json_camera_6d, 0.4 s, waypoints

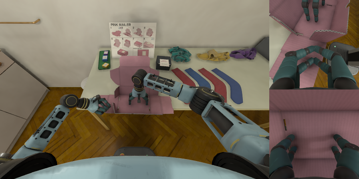R 26 83 670, 0 67 74, -100 -2 1, 100, tips 19 -58 131, 19 58 131, -19 58 131, -19 -58 131. L -177 115 627, 64 27 72, 28 79 -55, 0, tips 19 5 127, 19 -5 126, -19 -6 127, -19 3 126. Base. Head 0 54. Camera 1390, 0 -58 -81
{"right": {"position": [0.026, 0.083, 0.670], "rotation": [-0.021, 0.741, -0.671, -1.000, -0.018, 0.012], "gripper": 0.100, "thumb": [0.019, -0.058, 0.131], "index": [0.019, 0.058, 0.131], "middle": [-0.019, 0.058, 0.131], "ring": [-0.019, -0.058, 0.131]}, "left": {"position": [-0.177, 0.115, 0.627], "rotation": [0.713, -0.555, -0.429, 0.283, 0.787, -0.548], "gripper": 0.000, "thumb": [0.019, 0.005, 0.127], "index": [0.019, -0.005, 0.126], "middle": [-0.019, -0.006, 0.127], "ring": [-0.019, 0.003, 0.126]}, "base": [0.000, 0.000, 0.000], "head": [-0.002, 0.950]}

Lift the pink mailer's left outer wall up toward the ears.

{"right": {"position": [0.027, 0.090, 0.677], "rotation": [-0.023, 0.725, -0.688, -1.000, -0.016, 0.016], "gripper": 0.100, "thumb": [0.019, -0.058, 0.131], "index": [0.019, 0.058, 0.131], "middle": [-0.019, 0.052, 0.134], "ring": [-0.019, -0.050, 0.134]}, "left": {"position": [-0.246, 0.155, 0.599], "rotation": [0.506, -0.660, -0.555, 0.488, 0.750, -0.447], "gripper": 0.000, "thumb": [0.019, 0.006, 0.128], "index": [0.019, -0.006, 0.126], "middle": [-0.019, -0.004, 0.126], "ring": [-0.019, 0.002, 0.126]}, "base": [0.000, 0.000, 0.000], "head": [-0.002, 0.950]}
